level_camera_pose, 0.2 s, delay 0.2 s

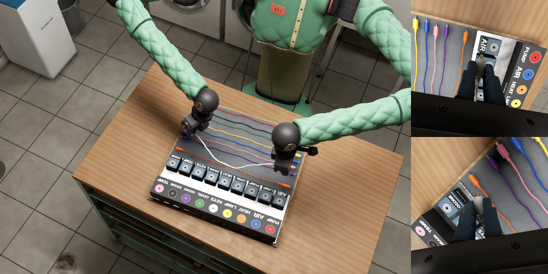R -70 1404 842, -30 95 -3, 73 25 63, 12. L 261 1319 639, 14 99 -6, -37 0 -93, 12. Base. Camera 1541, -1 86 50, 100 1 0
R483851460470595497573525563012 L565830410514599494463500407012 B500500500

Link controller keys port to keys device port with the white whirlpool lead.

R486846456483596478585526546000 L554826399490599504463500407000
